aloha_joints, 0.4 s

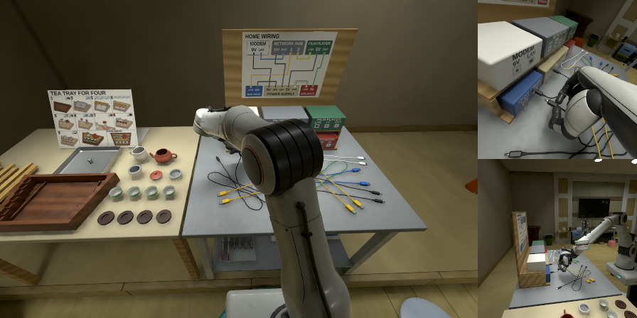R joints -24 28 89 -68 79 110, 711 120 75, 31 3 -95, 13 -99 2, 0, tips 25 51 154, 26 81 157, 9 63 92, -14 59 82, -31 58 75. Torso joints 378. Base. Head -2 42. Camera 26 155 651, 74 -3 -67, -3 -100 0
[-0.426, 0.486, 1.546, -1.192, 1.385, 1.921, 0.00, 0.025, 0.051, 0.154, 0.026, 0.081, 0.157, 0.009, 0.063, 0.092, -0.014, 0.059, 0.082, -0.031, 0.058, 0.075, 0.378, 0.000, 0.000, 0.000, -0.034, 0.732]

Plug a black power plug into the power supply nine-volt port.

[-0.333, 0.316, 1.806, -1.214, 1.302, 1.998, 0.00, 0.026, 0.058, 0.152, 0.027, 0.073, 0.153, 0.009, 0.064, 0.089, -0.014, 0.061, 0.079, -0.030, 0.059, 0.073, 0.378, 0.000, 0.000, 0.000, -0.035, 0.732]
